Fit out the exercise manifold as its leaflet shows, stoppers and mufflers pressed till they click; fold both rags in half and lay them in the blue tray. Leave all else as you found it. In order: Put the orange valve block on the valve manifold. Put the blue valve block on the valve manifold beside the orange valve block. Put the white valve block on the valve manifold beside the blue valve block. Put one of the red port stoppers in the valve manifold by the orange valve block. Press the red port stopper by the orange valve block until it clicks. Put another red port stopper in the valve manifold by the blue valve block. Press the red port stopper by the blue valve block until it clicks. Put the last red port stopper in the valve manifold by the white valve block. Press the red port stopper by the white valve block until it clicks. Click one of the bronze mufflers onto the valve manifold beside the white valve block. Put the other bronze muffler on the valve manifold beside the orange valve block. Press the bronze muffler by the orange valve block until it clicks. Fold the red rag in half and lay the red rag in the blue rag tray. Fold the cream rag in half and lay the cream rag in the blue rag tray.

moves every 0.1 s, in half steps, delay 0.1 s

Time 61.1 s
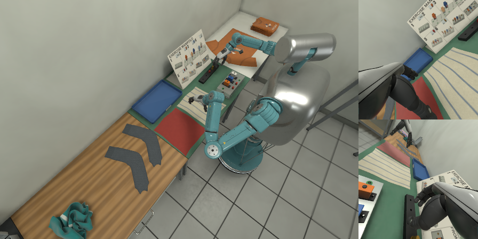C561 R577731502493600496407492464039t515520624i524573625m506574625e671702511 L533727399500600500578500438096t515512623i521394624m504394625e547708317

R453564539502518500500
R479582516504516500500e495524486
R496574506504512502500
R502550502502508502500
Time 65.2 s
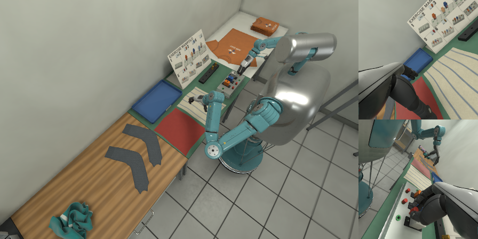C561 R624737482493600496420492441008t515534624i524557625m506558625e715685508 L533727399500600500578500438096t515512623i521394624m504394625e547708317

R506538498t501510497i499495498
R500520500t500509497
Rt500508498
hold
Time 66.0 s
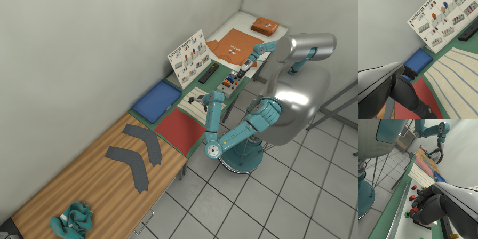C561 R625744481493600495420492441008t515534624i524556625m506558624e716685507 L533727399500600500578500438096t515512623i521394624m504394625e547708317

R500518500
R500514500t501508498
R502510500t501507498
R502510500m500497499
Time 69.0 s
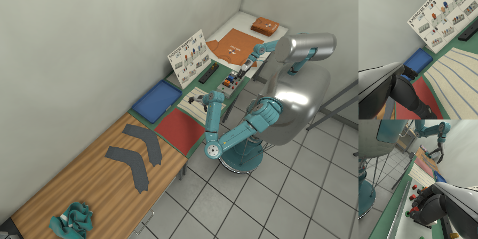C561 R626744482494600496420492441008t515534624i524557625m506558625e716685507 L533727399500600500578500438096t515512623i521394624m504394625e547708317

hold
Rt499505499i499498499m500497499
Rt499504499i499499499m500498499
R500502500t499503499
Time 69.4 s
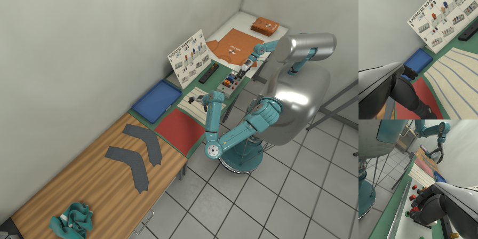C561 R626744482494600496420492441008t515534624i524556626m506558625e716685507 L533727399500600500578500438096t515512623i521394624m504394625e547708317

R498506498t500502499m500499499
R494510496t500503499i500499500m500498499
R496512496t500506498i500498499m500497499
R498512498t501509498i499496499m500496499
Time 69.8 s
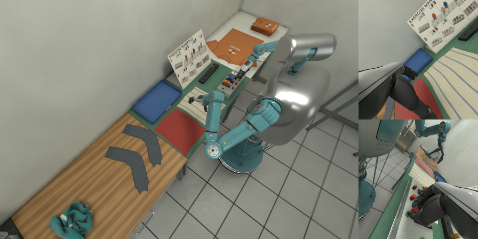C561 R625745481494600496420492441009t515533624i524557625m506558625e716686507 L533727399500600500578500438096t515512623i521394624m504394625e547708317

R500512498
R500510500t501509497m500495498
Rt500508498
Rt500506498i500497499m500496498
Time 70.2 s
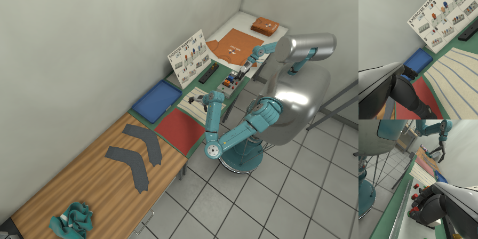C561 R625747481494600496420492441008t515535624i524557625m506558625e716688507 L533727399500600500578500438096t515512623i521394624m504394625e547708317

Rt500505499m500497499
Rt500505499i500498499
R500502500t500503499i499499499m500498499
R500506500t500501500i499500500m500499500
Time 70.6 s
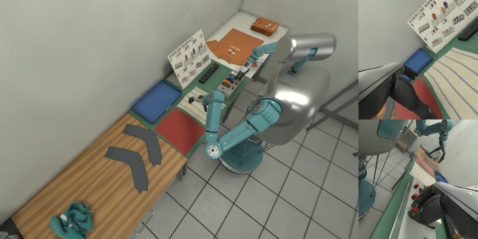C561 R625747481494600496420492441009t515534624i524556625m506558625e715688507 L533727399500600500578500438096t515512623i521394624m504394625e547708317

R498510498t500500499i500501500m500501500
R498510498t500499500i500501500
R500506500t500498500i500502500m500502500
Rt500498500i500503500m500503500
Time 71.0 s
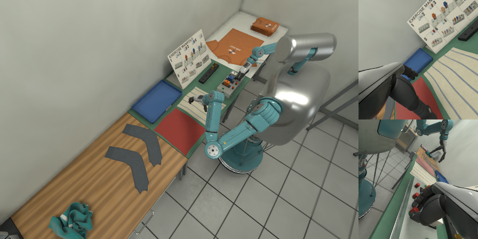C561 R625749481494600496420492441011t515532624i524557625m506559625e715689507 L533727399500600500578500438096t515512623i521394624m504394625e547708317

R500496500t500495500i500508500m500506500
R500490500t501495500m500506500
R500486502t501497500
R500484502
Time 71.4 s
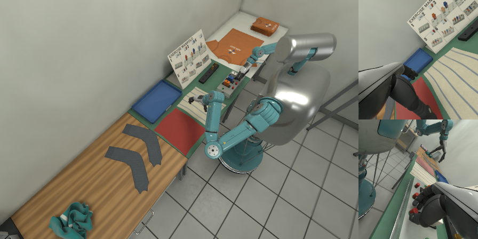C561 R625748481494600496420492441021t515528624i524564625m506564625e715688507 L533727399500600500578500438096t515512623i521394624m504394625e547708317

R500486502i500501500
R500492502
hold
hold
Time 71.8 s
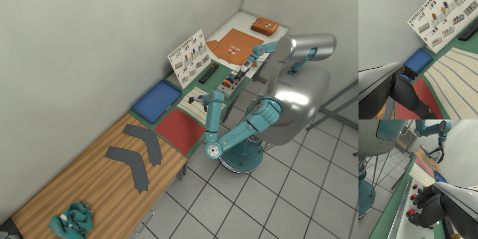C561 R625746481494600496420492441025t515527624i524566625m506566625e716687507 L533727399500600500578500438096t515512623i521394624m504394625e547708317

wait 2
Rt500505500i500496500m500495500
hold
Rt500505500i500496500m500495500
Rt500504500i500495500m500495500
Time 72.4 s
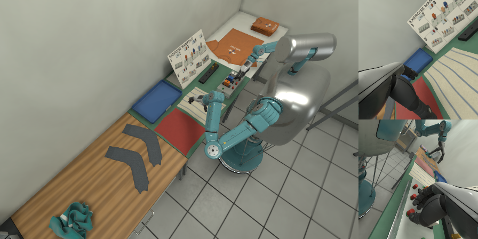C561 R625746481494600496420492441017t515531624i524563625m506562625e716687507 L533727399500600500578500438096t515512623i521394624m504394625e547708317

Rt500504500m500495500
Rt500504500i500495500
Rt500504500
Rt500506498i499497499m500496498
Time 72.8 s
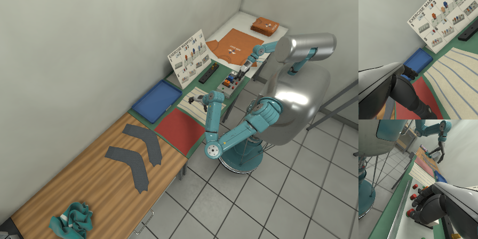C561 R625746481494600496420492441008t516535624i524558625m506557626e716687507 L533727399500600500578500438096t515512623i521394624m504394625e547708317

Rt500501500i500499500m500499500
Rt500504499i500498499m500498499
Rt501510497i499495499m500496498
R502502500t500499500i500500501m500501500
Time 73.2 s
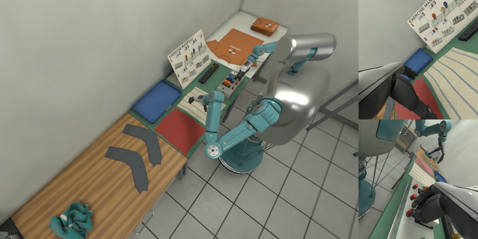C561 R625746481494600496420492441001t516539624i524555625m506555625e716687507 L533727399500600500578500438096t515512623i521394624m504394625e547708317

Rt500501500i500500501m500499500
R502504500t499495502i501502501m500503502
R500508500
R500514500
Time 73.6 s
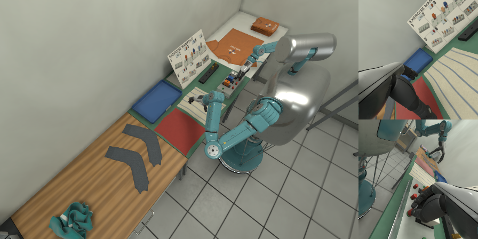C561 R625746481493600496420492441000t515540624i524555626m506554625e716687507 L533727399500600500578500438096t515512623i521394624m504394625e547708317

R502522500t500498501
R502528500m501503502
R502528500t500498501m501504503
R502528502m501505503
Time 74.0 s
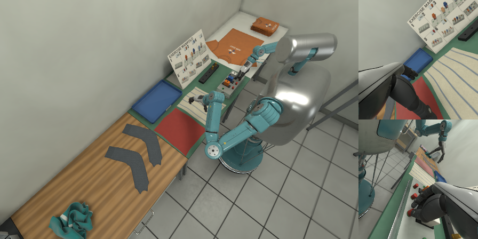C561 R625747481492600496420492441001t515539624i524556626m506553623e716687507 L533727399500600500578500438096t515512623i521394624m504394625e547708317

Rt500497501
Rm501506504
R502528500m500506504
Rt499490500i500505499m500513504
R502526500t499483500i500511500m500521504
R502524500t499475500i500516500m500529504
R502516500t500472499i500515500m500535504
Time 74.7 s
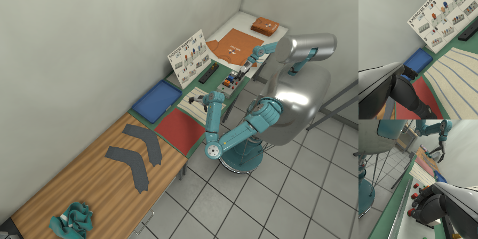C561 R625748481493600496420492441008t515535623i524560625m506555621e716688507 L533727399500600500578500438096t515512623i521394624m504394625e547708317

R500498500t500489500m500538506
R498462500t501500500m500506500
R493434508t500506501m500490500
R482416521
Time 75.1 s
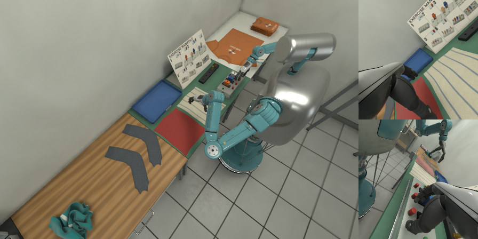C561 R625746481494600496420492441054t515513624i524575625m506590626e716687507 L533727399500600500578500438096t515512623i521394624m504394625e547708317

R463426539500512500500t500503500m500492499
R447456558500536500500
R436484573500550500500m500498500e465522511
R428496581500550500500
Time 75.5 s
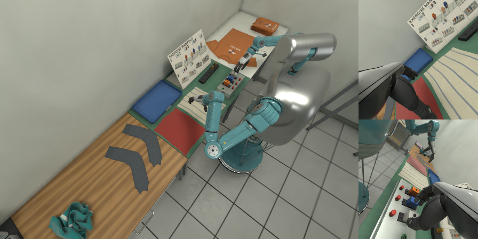C561 R618732489493600497413493451043t515518624i524575625m506576625e712687509 L533727399500600500578500438096t515512623i521394624m504394625e547708317

R423500584500548500500
R423502584500548502500
R425502585502548502500
R423502586502546500500
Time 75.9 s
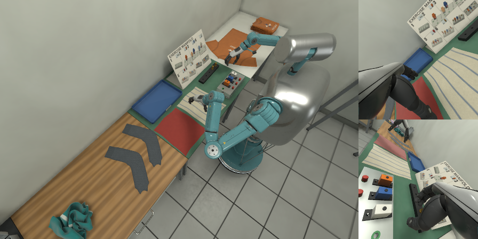C561 R603731507492600498402492485042t515518624i524575625m506575626e701694511 L533727399500600500578500438096t515512623i521394624m504394625e547708317

R426504583502548500500
R430512577502552500500
R445532562502552500500
R465562541502546500500
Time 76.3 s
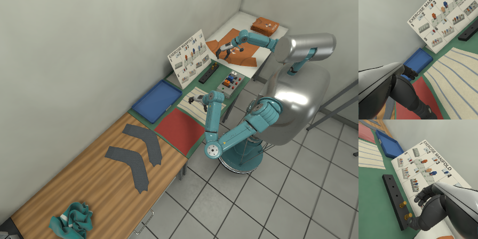C561 R587732524493600501402493520042t515518624i524575625m506575626e685700512 L533727399500600500578500438096t515512623i521394624m504394625e547708317

R482574521502536500500
R493562508504524502500
R500538500504514502500
R500516498502506500500
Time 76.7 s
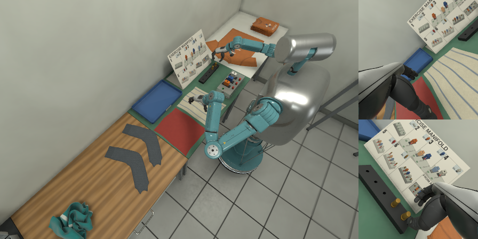C561 R582744530493600503411492545042t515518624i524575625m506575626e679707509 L533727399500600500578500438096t515512623i521394624m504394625e547708317

hold
hold
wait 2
R500510500t500505500i500495500m500494500
R500518500t500510500i500489500m500488500
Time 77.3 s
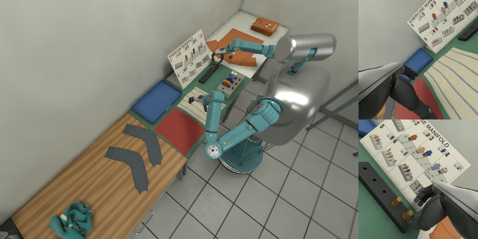C561 R582746530493600504412492548042t515518624i524575625m506575626e679708508 L533727399500600500578500438096t515512623i521394624m504394625e547708317

R500526500t500511500i500489500m500487499
R500530502t500511500i500488500m500488499
R500532502t500509500i500495500m500494500
R500528500t500503500i500495500m500497500
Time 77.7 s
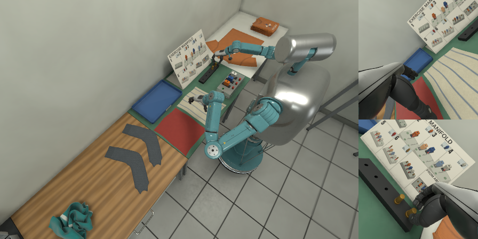C561 R582751530493600504412492548019t515529624i524563625m506562625e679710507 L533727399500600500578500438096t515512623i521394624m504394625e547708317

R500520498t500503500m500499500
R500514498t501508497i499495498m500496498
R500508500t502518493i498491497m500491496
R500506500t502521491i498490496m499489495
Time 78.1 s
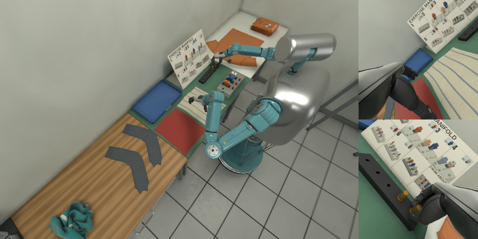C561 R582756530493600504412492547011t515533624i524559625m506559625e679711506 L533727399500600500578500438096t515512623i521394624m504394625e547708317

Rt502519493i498491497m499491496
Ri498491497m499490496
hold
R500500500m500491496
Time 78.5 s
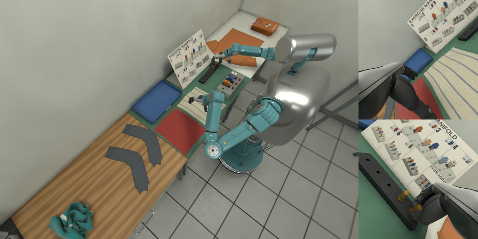C561 R582756530493600504412492547008t515535623i524558625m505558625e679711506 L533727399500600500578500438096t515512623i521394624m504394625e547708317

R500480500t502517494i498492497m500492496
R500452502t501516495m500492497
R500418502498496500500t501514495i499493497m500493497e500462520
R506404494498490500500
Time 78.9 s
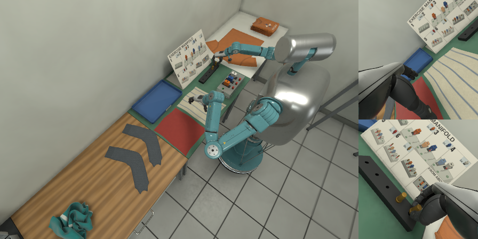C561 R582751530493600504412492548008t515535624i523558625m506558625e679710507 L533727399500600500578500438096t515512623i521394624m504394625e547708317

R530412478500486500500t501513496i499494498m500494497
R555432458500486500500
R574460443500486500500
R585484436500486500500t501512496
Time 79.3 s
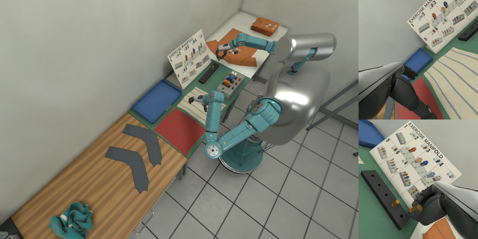C561 R588733526492600503409492540009t515535624i524559625m506558625e685701511 L533727399500600500578500438096t515512623i521394624m504394625e547708317

R587498432498486498500
R590502431498486498500
R590504431498486500500
R585510434498486500500
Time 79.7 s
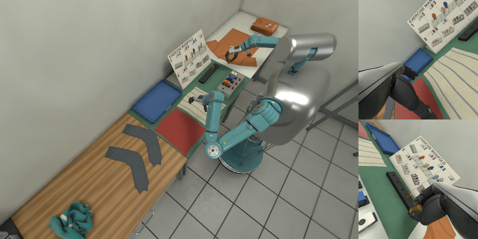C561 R606731512492600503405492530009t515535624i524559625m506558625e705693510 L533727399500600500578500438096t515512623i521394624m504394625e547708317

R566534449
R545558463498496498500
R523558482
R508542495498498500500
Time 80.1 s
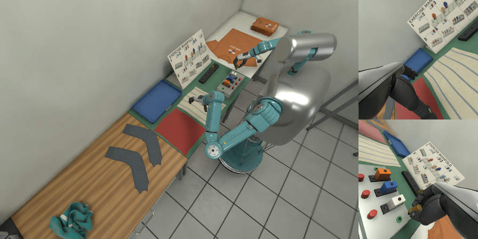C561 R620738501492600502403492524009t515535624i524559625m506558625e719681507 L533727399500600500578500438096t515512623i521394624m504394625e547708317

R502522498
R500508498
hold
hold
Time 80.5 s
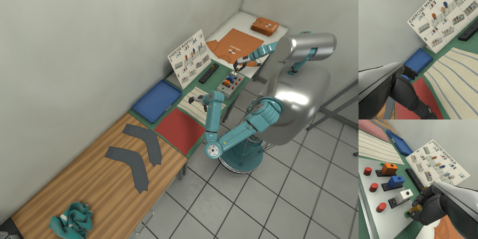C561 R621744500492600502403492523009t515535624i524559625m506558625e719682506 L533727399500600500578500438096t515512623i521394624m504394625e547708317

hold
R500508500t500512496
R500516500
R500520500
R500516502
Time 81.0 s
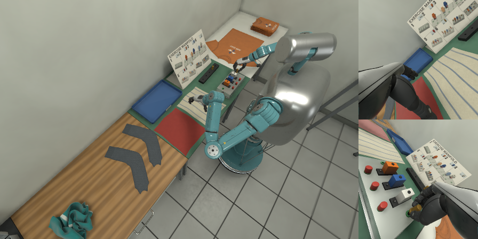C561 R621746500492600502403492523009t515535624i524559625m506558625e719683506 L533727399500600500578500438096t515512623i521394624m504394625e547708317

hold
R500502500
hold
hold
R500512500
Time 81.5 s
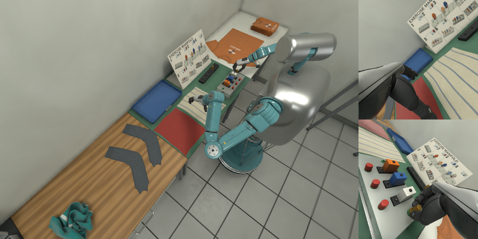C561 R621747500492600502403492523009t515535624i524559625m506558625e719684506 L533727399500600500578500438096t515512623i521394624m504394625e547708317

R500522498
R500526500
R500528500
R502528500t500515495i499493498m500493498
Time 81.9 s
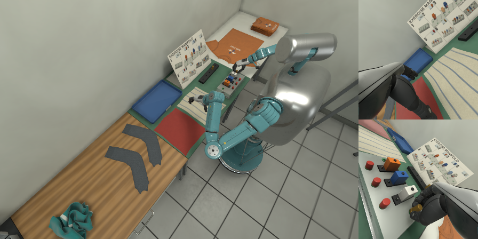C561 R621750500492600502403491523009t515534624i524558625m506558624e718686506 L533727399500600500578500438096t515512623i521394624m504394625e547708317

R502518500t501517494m500493497
R502506500t501519493i499492497m500492497
R500496500t501518494
R500488500
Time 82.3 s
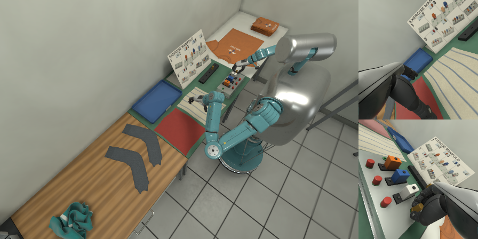C561 R621751500492600502403492523009t515534624i524558625m506558625e718687506 L533727399500600500578500438096t515512623i521394624m504394625e548708317

R500482500t501517494i498493497
Rt500515495i498493498
Rt500513496i498494498m500492496
Rt501512496
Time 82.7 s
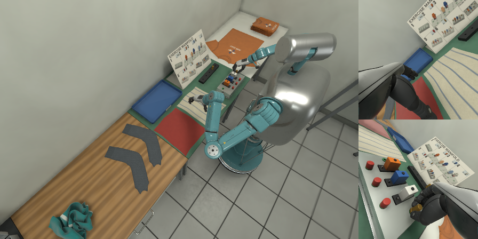C561 R621749500493600501403493523009t514535624i524558625m506559625e718686506 L533727399500600500578500438096t515512623i521394624m504394625e547708317

Rt501511497i498495498m500493497
Rt500508498i499496499m500495498
R500492500t500503499i500499499m500498499
R500492500t500500499i500501500m500501500
R500492500t500499500m500502500
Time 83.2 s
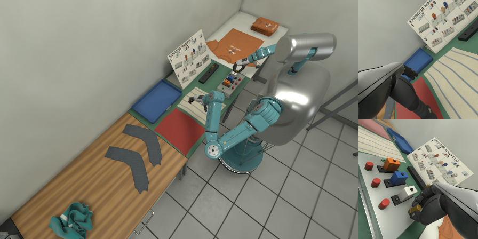C561 R621748500492600502403492523010t514533624i524558625m506558625e718685506 L533727399500600500578500438096t515512623i521394624m504394625e547708317

R500490500t500499500i500502500m500503500
R502474500t500498500i500503500m500503500
R498454500t500495500i500506500m500507500
R483436507t501489500i500511500m500511500
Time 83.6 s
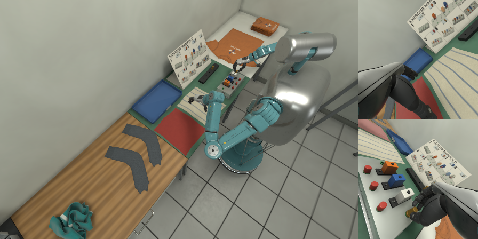C561 R621744500492600502403492523015t514531624i524561625m506562625e719683506 L533727399500600500578500438096t515512623i521394624m504394625e547708317

R463428515500502500500t501488500i500513500m500513500
R436448527500508500500e442558518
R415474538500512500500e410580519
R403492541500514500500
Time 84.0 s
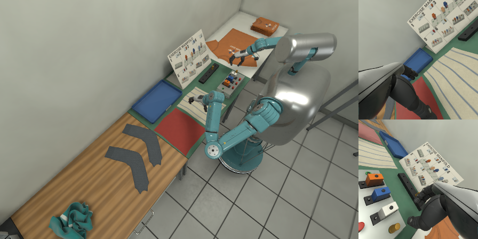C561 R611732504492600502404492527040t515520624i524574625m506575625e713687508 L533727399500600500578500438096t515512623i521394624m504394625e547708317

R403498541500514500500
R402500543502512500500
R402502543502512500500
R404512543502514500500
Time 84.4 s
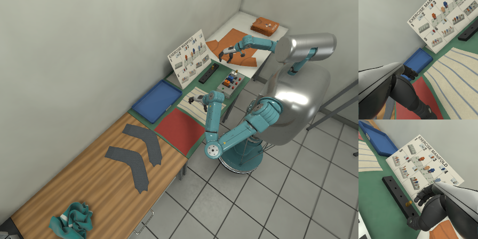C561 R590731513493600502407493536042t515519624i524575625m506576625e690701511 L533727399500600500578500438096t515512623i521394624m504394625e547708317

R413528538502516500500
R442552526502514502500
R473570514502512502500
R493564508502510500500
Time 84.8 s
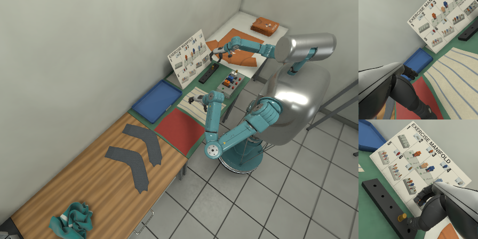C561 R575738520493600503411493545042t515518624i524575625m506576625e672706508 L533727399500600500578500438096t515512623i521394624m504394625e547708317

R498544502
R500522500
R502508500
R502502500
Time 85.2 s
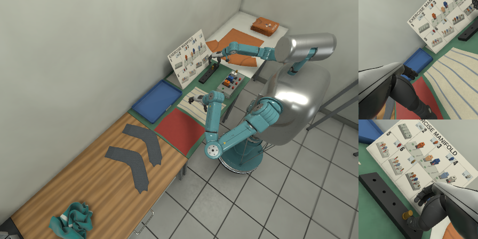C561 R574746520494600504412493547042t515518624i524575625m506576625e671711506 L533727399500600500578500438096t515512623i521394624m504394625e547708317

hold
hold
R500508500t500505501i500495501m500494500
R500518500500500502500t500511501i500490501m500488500
R500526500t500512500i500488500m500488500
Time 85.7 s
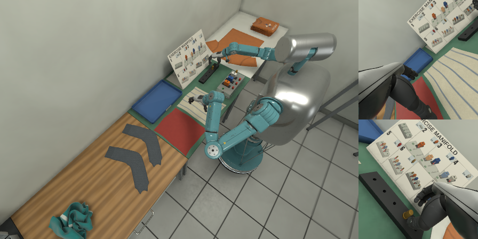C561 R574747520493600504412492547038t515520625i524573626m506573626e671711506 L533727399500600500578500438096t515512623i521394624m504394625e547708317

R500530500t500513500i500487500m500488500
R500530500t500505499i500493499m500494499
R500528498t500504500i499495500m500495500e502504498
R500522500t500502499i499497499m500498499
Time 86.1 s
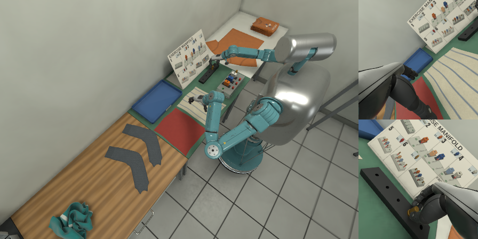C561 R574753520493600504412492547012t515533624i524560626m506560625e672713504 L533727399500600500578500438096t515512623i521394624m504394625e547708317

R500514502t501509497i499495498m500496498
R500508500t501514495i499493497m500494497
hold
Rt501516495i498492498m500494498
R500504500t502518494i498491497m499492497
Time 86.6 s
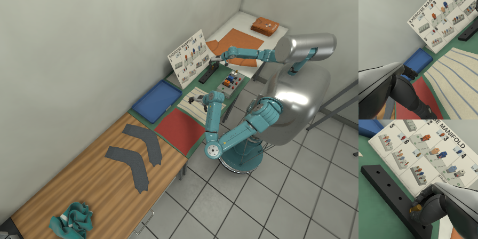C561 R574756520492600504412491547009t515534624i524558625m507558625e672713504 L533727399500600500578500438096t515512623i521394624m504394625e547708317

Rt502519494i498490497
R500500500t502517494i498491497
R502480500t502516494i499492497m500494497
R500452500500502500500t501513495i499493497m500495497
R500418500500504500500t501512496i499493498m500495498
R503402492500506500500t501511497i498494498m500496498
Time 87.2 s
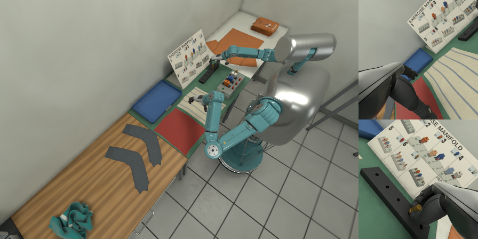C561 R574751520493600504413492548009t515535624i524558625m506558625e672712505 L533727399500600500578500438096t515512623i521394624m504394625e547708317

R509412465500506500500m500495498
R515434431500508500500
R521462407500508500500
R522484395500508498500
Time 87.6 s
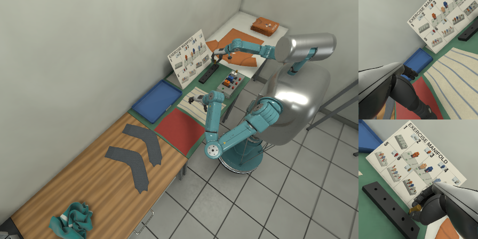C561 R576733513492600504415491552009t515534624i524558625m506558625e671708507 L533727399500600500578500438096t515512623i521394624m504394625e547708317

R524498390498508498500t501510497i499494498m500496499e477520484
R525502388498508500500i499495498e471522480
R525502388498508500500t501509497
R525502388500508498500
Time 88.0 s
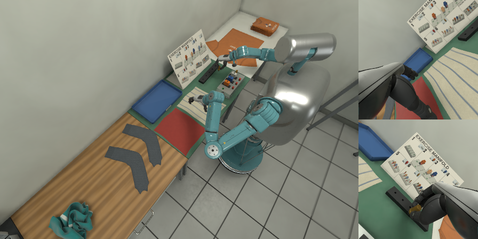C561 R581731490493600505418491557009t515534624i524558625m506558625e667712504 L533727399500600500578500438096t515512623i521394624m504394625e547708317

R523502387500508498500t501508497m500497498
R522508393500506500500t501509497m500496498
R518534415500504500500t501510497
R512558443498502498500t501513496i499493498m500495498
